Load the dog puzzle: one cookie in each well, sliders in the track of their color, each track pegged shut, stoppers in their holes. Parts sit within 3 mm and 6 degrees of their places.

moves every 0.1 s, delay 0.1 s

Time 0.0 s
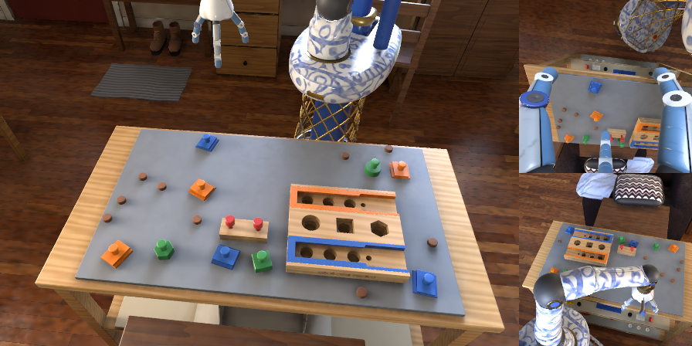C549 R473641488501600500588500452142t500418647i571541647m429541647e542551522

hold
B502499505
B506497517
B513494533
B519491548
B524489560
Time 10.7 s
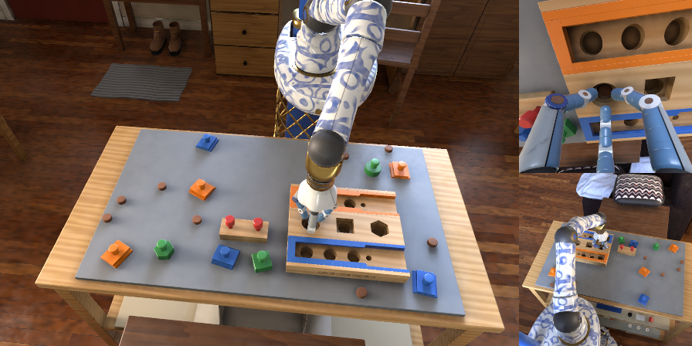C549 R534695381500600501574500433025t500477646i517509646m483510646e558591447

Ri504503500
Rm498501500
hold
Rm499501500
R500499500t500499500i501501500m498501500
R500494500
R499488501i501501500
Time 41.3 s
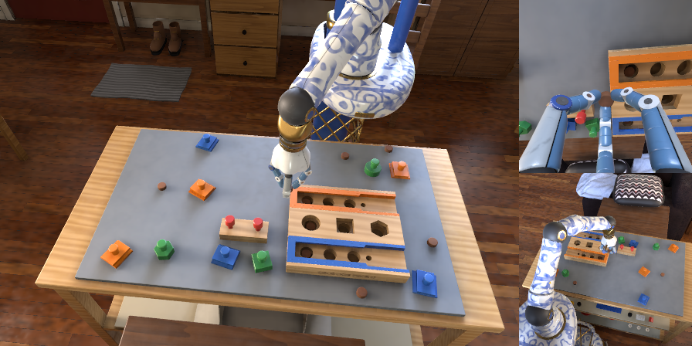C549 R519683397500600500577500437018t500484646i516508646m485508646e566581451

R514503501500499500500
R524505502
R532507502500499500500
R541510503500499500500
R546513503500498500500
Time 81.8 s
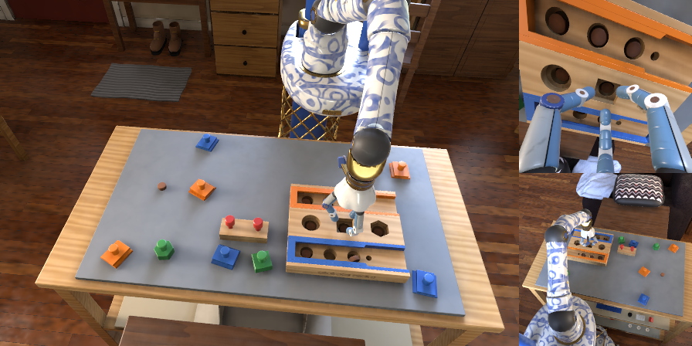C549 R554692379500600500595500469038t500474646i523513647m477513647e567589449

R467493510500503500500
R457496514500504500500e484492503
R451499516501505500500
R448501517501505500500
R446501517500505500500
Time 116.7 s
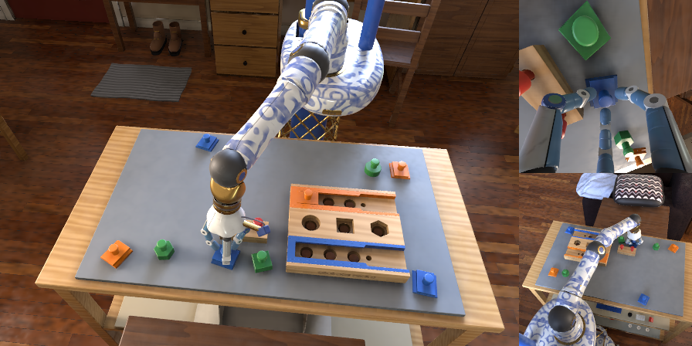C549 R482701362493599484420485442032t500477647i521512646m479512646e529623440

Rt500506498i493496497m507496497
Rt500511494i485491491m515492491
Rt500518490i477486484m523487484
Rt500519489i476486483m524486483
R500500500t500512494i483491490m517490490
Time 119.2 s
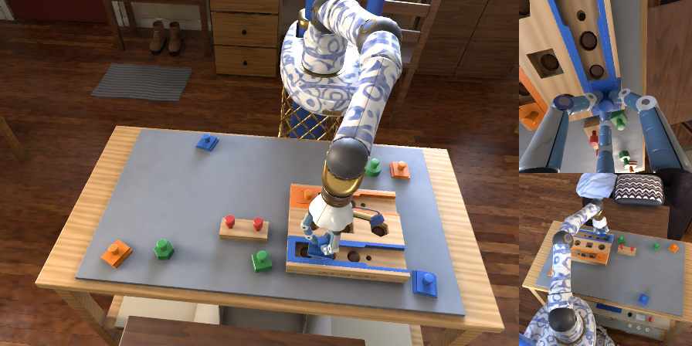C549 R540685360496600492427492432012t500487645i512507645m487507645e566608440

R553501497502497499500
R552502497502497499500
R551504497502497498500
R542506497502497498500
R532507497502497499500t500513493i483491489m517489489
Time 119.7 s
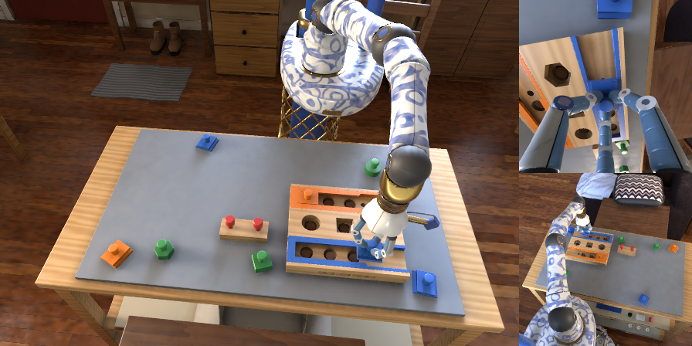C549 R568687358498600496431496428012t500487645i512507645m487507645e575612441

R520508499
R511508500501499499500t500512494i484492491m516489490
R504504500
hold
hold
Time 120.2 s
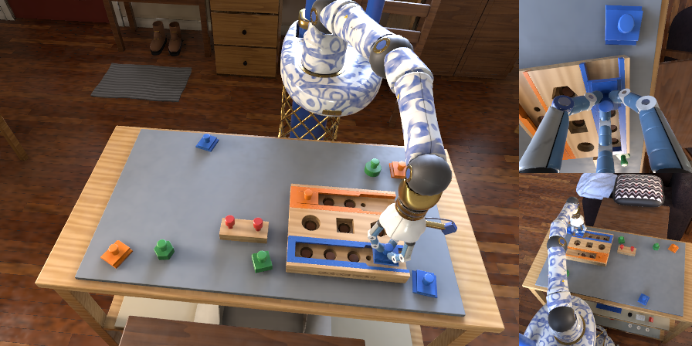C549 R575690358498600498432498426012t500487645i512507645m487507645e576618440

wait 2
R499502499500498499500
R499505499500497498500
R499507500
R500507500
R501509500
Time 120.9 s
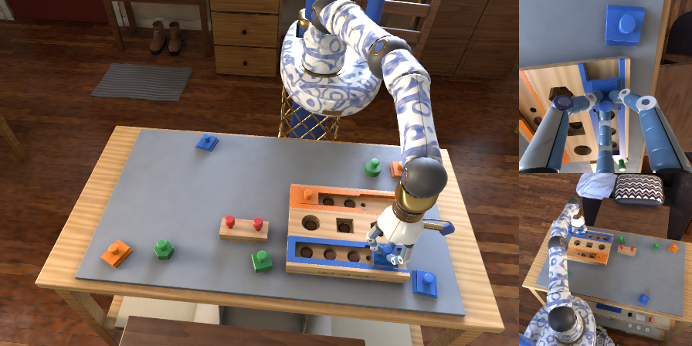C549 R575692358500600498434499425012t500487645i512507645m487507645e575619440

R500510500
R500507500
hold
hold
R492500501i485491491m516490490
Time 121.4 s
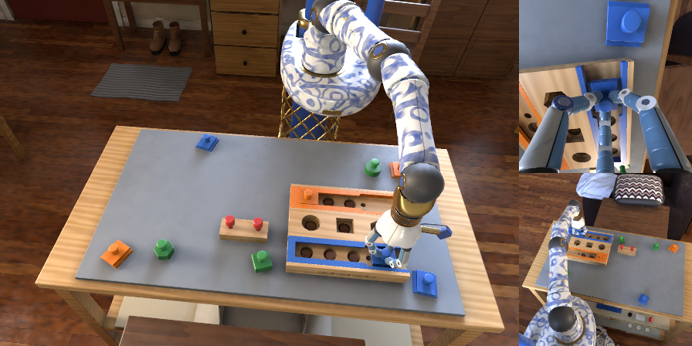C549 R575696358500600498434499425012t500487645i512507645m487507645e575621440

R483500502t500513493i484491490m518489489
R474500503t500512493i485491491m516490490
R468500503e494494499
R461500504
R456500505
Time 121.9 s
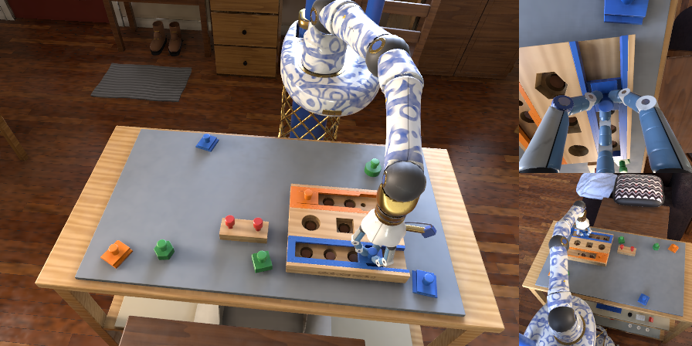C549 R565696359501600498434499425012t500487645i513507645m487507645e573618440

R453500505
R454500505
R455500505
R459500504
R467500503
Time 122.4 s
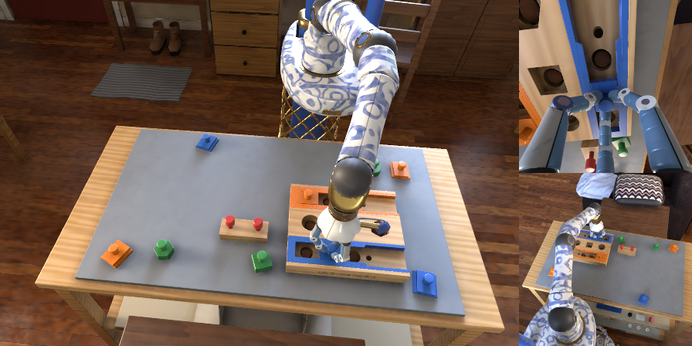C549 R542696361501600498434499425012t500487645i513506645m487507645e564614438

R474500503
R484500502
R490500501
hold
hold
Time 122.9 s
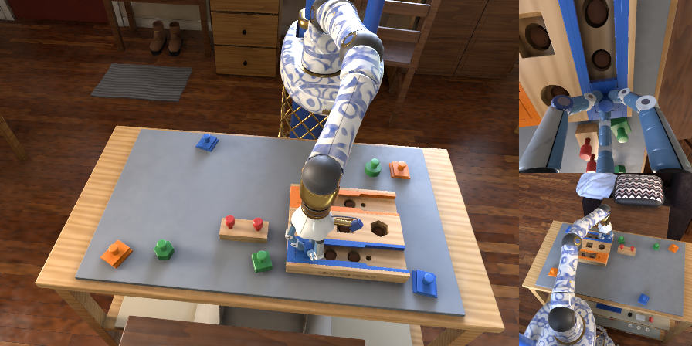C549 R530696362501600498434499425012t500487645i513507645m487507645e557614438

Rt500511495i487494493m513492493
R499499501t500504498i495498498m504497498
Rt500499500i501500500m499500500
R499499500t500499500i501500500m499501500
R499499500t500498500i501501500m499501500
Rt500498500i501501500m498501500
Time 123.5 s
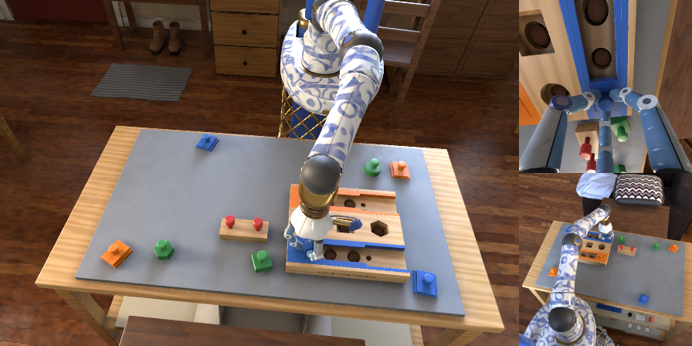C549 R530695362501600498434499425017t500484646i515507646m486508645e557614438

Rt500494500i504503500m495503500
Rt500493501i506505500m494504501
Ri505504500
Rt500498501i502502501m498501501
R500497500t500496500i503502500m496502500
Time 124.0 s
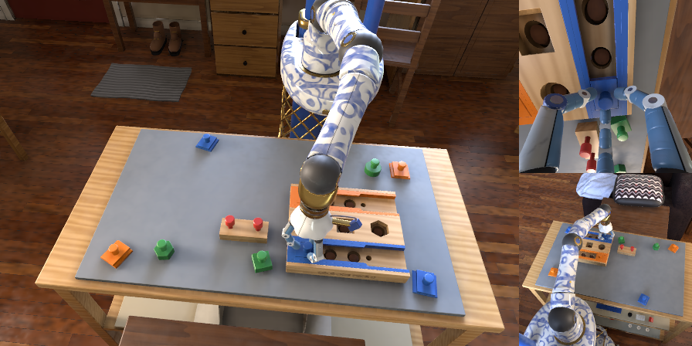C549 R530695362501600498434499425031t500477647i521512646m480511646e557614438

R500493500m497502500
R500488500i502501500
R500484501e502495500
R499483500500497501500
R497485500500492501500
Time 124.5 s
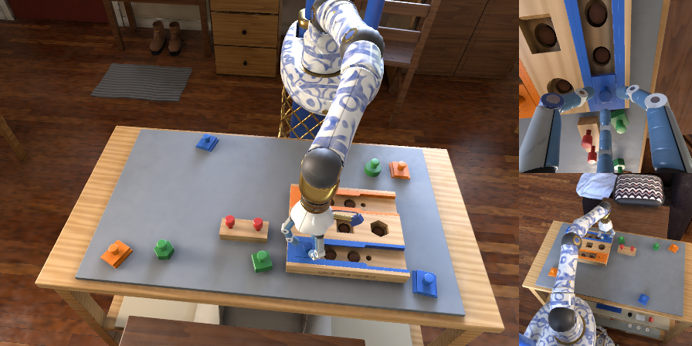C549 R530690362501600498434499424038t500473647i523513646m477513646e557612438

R493487499500487502500
R489489498500484502500
R488491497500483502500
R488493498500483502500
R492495499500486502500
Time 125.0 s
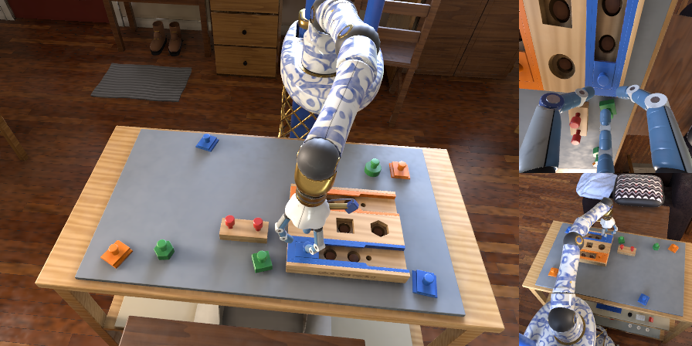C549 R525684361498600497456497410038t500473647i523513647m477513646e554610439

R495497499500489501500
R498498499500493501500
hold
hold
hold
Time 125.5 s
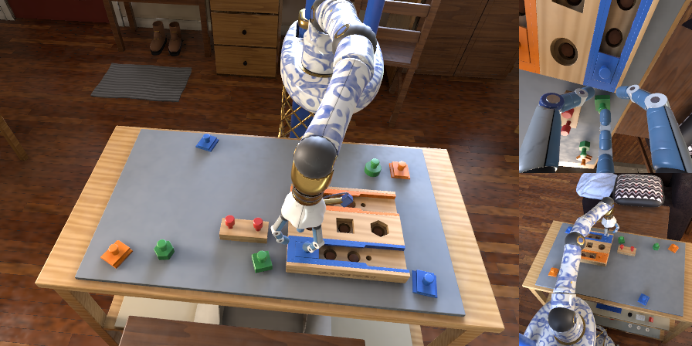C549 R523683361496600497469496405038t500473647i523513647m477513646e553610439

B500497500
B500490500
B500480500
R498500500 B500471500
B500462500
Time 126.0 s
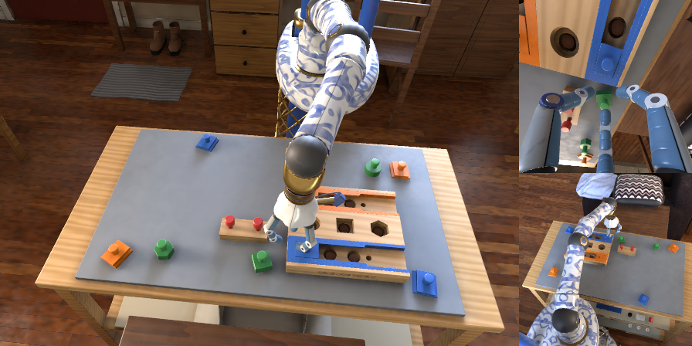C549 R518683361496600497469496405038t500473647i523513647m477513646e549610439

B500455499
B500449499
B500443499
B500439500
B500437500
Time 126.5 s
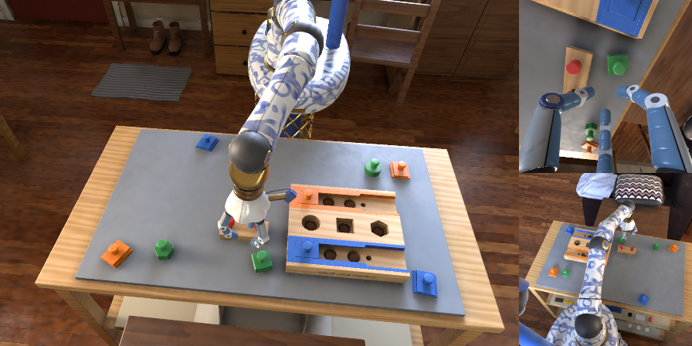C549 R491683364496600497469496405038t500473647i523513647m477513646e524610441

B500436499
B500438499
B500441499
B500443500
B500449499
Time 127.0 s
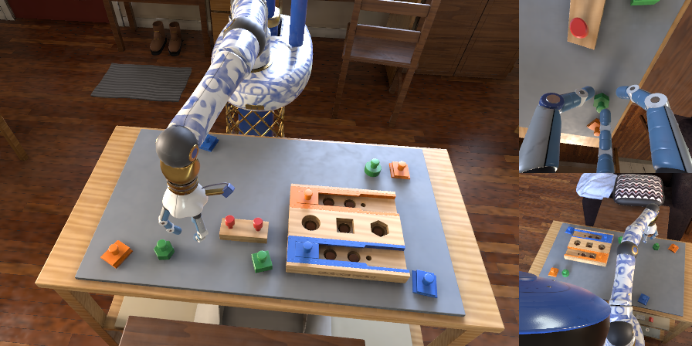C549 R459683367496600497468496405038t500473647i523513647m477513646e492610444

B500457500
B500464500
B500473500
B500482500
hold
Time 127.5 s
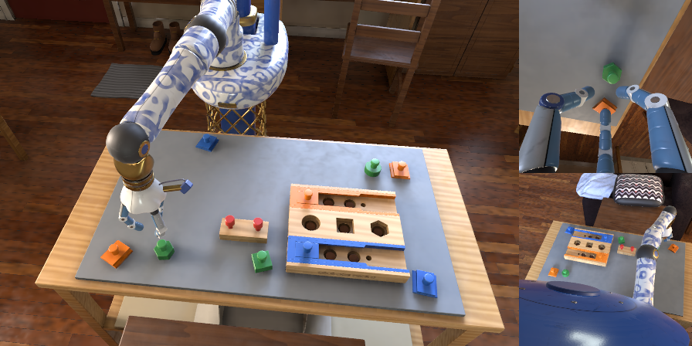C549 R439683369497600497468496405038t500473647i523513647m477513646e470610447

hold
hold
hold
hold
hold
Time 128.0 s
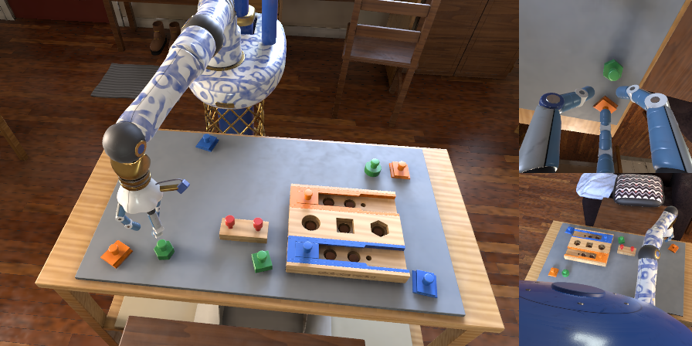C549 R438683369496600497468496405038t500473647i523513647m477513646e468610447

R499500500500495500500
R496501500499490501500
R493501499499486501500
R492501498499483501500
R489503498499482501500
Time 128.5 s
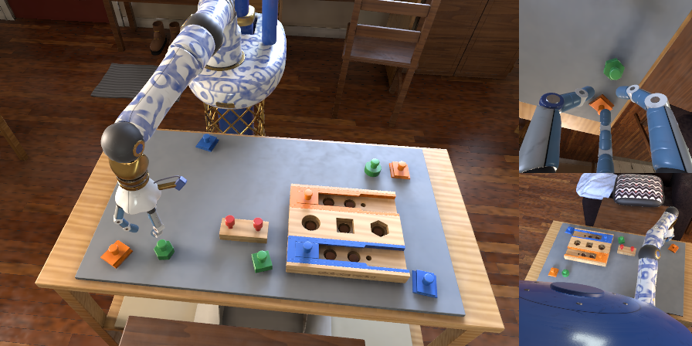C549 R437683369496600496483495402038t500473647i523513647m477513646e468610447

R488503498499482501500
R488503498499482502500
R487503497499482502500
R487504497499482502500
R487504498500483502500
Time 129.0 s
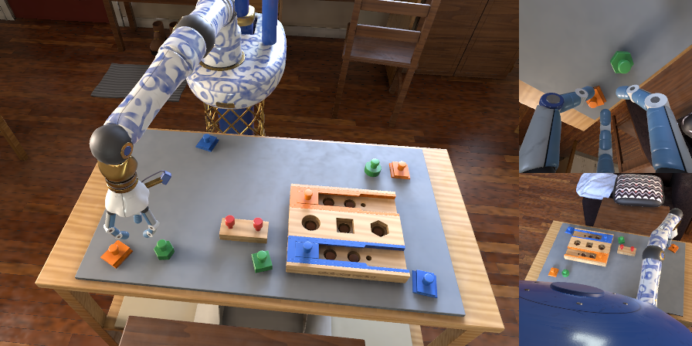C549 R430685367496600492516493402038t500473647i523513647m477513646e463611447

R487504498500483502500
R488503497499483502500
R487503497499482502500
R488504498499482502500
R487505498499483502500
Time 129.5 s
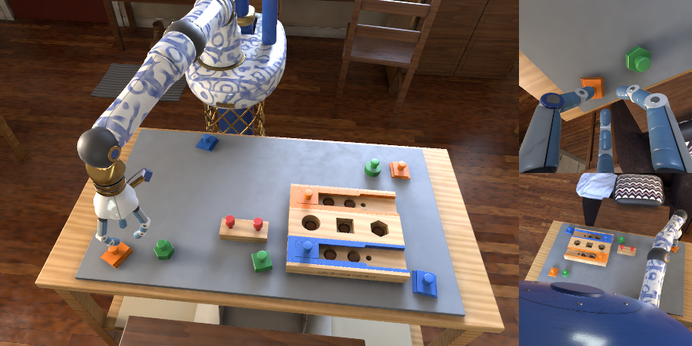C549 R424687366495599490547493412038t500473647i523513647m477513646e458614447

R488505498499483502500
R487505497499482502500
R488505497499482503500
R489507498499482503500
R491507498499483503500
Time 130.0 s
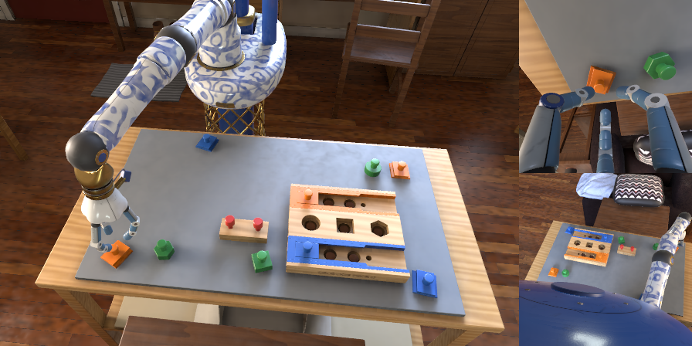C549 R417690364495599487573495432038t500473647i523513647m477513646e452617447

R492507498499483503500
R495506499500483503500
R497505500500486503500
R499503500499490502500
hold
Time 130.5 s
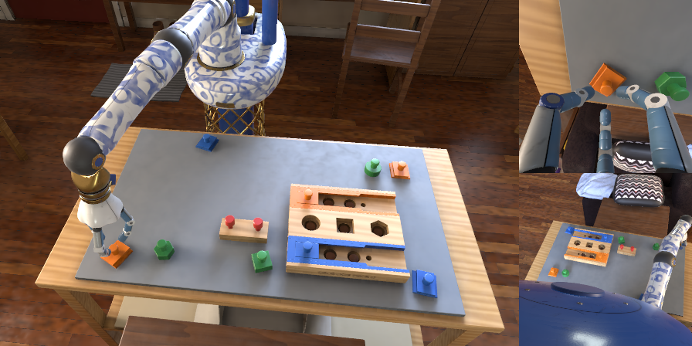C549 R414693364494599484589498455038t500473647i523513647m477513646e449619447

hold
R500500500500500500500
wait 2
R500506500
R500512500
R500516500t500504499i495497499m505497499
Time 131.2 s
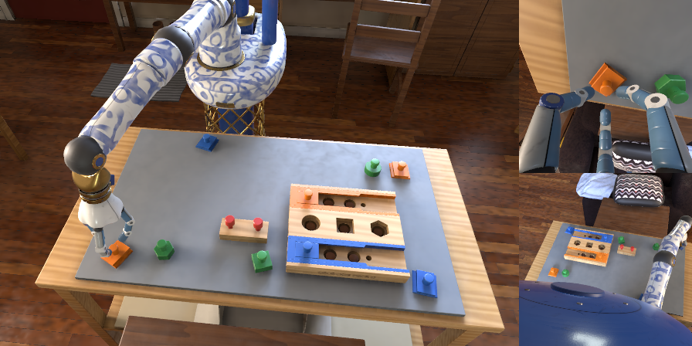C549 R414694363494598484590498457038t500473647i523513647m477513646e450618447

R500516500t500502500i498499500m502499500
R500513500t500507500i494497500m506497500
R500508500t500511501i491495501m509495501
R500504500t500509500i493496500m507496500
Rt500507497i490494496m510494496
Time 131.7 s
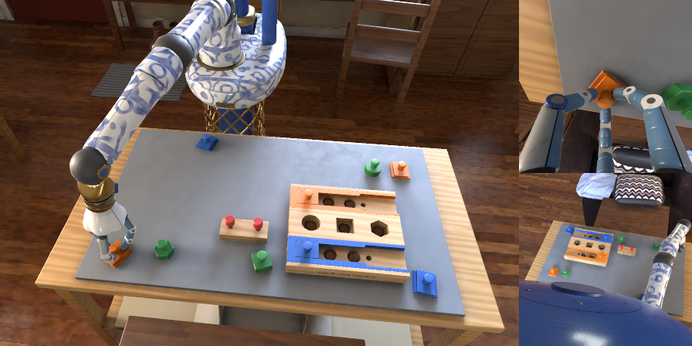C549 R414701363494599484590498457024t500481647i517510647m483510647e450622447

Rt500514492i483490489m518489488
Rt500520488i476486483m525485482
Rt500513493i484491490m517490489
R500500500t500512494i486491492m515491491
hold
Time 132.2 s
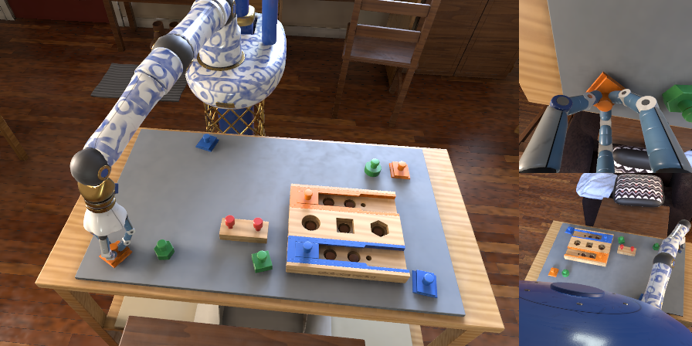C549 R414702364494599484590498457012t500485645i511507645m488507645e449622447

hold
R500494500i486490491
R501488501e504494499
R504484504501503499500e509487501
R508481507501507499500e514479500
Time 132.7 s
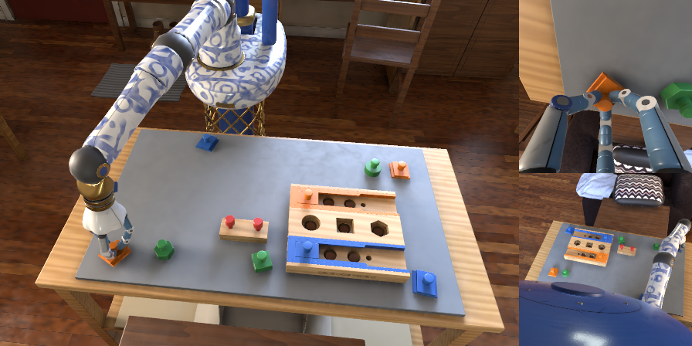C549 R415700364495599484590498457012t500485645i512507645m488507645e450621447

R514477512501510499500
R521475518501511498500t500513493i485489490m516489489
R525472521502511498500t500515492i483488488m518488487
R525472522502512498500t500517491i480486486m520487486
R523475520502512499500t500518490i479486485m521486485
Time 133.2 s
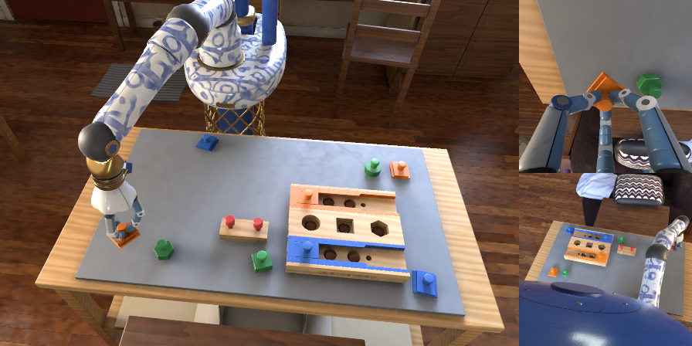C549 R423688371495599486582496443012t500485645i512507645m488507645e462603449

R518480516502512499500
R513487511502510499500i480486485
R507492507502507499500
R503496503t500516492i483487488m518488488
Rt500512494i487490492m513491491
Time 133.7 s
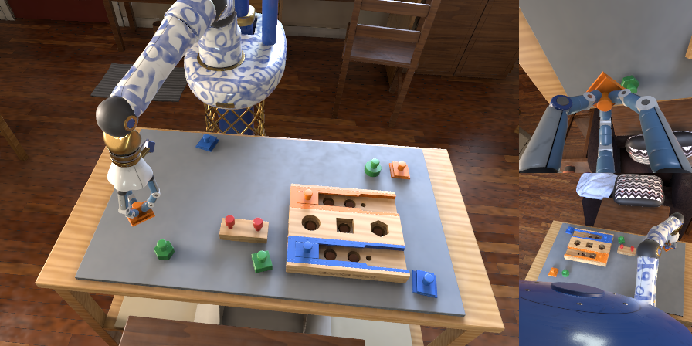C549 R431679378494599489570496429012t500485645i511507645m488507645e471592454

hold
hold
hold
B500503500
B500508500
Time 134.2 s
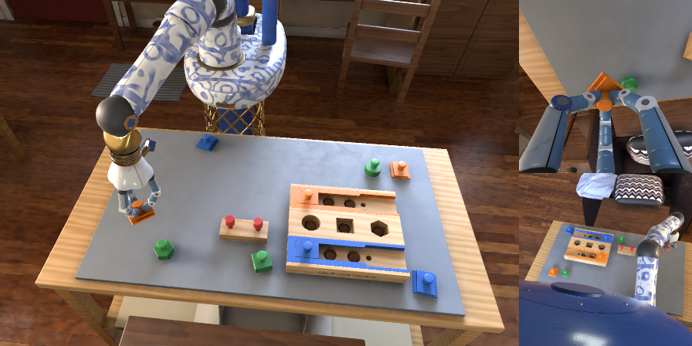C549 R431679378494599490570497428012t500485645i512507645m488507645e471593454

B500515500
B500521500
B500527500
Ri487489491m513490491 B500533500
B500539500
